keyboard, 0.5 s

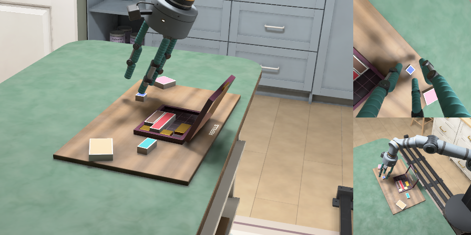R -60 432 1172, -36 92 13, -88 -38 29, 49. Camera 494, 2 41 91, 100 -4 0

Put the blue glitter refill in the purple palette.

> a2 f4 w7 l1 x8
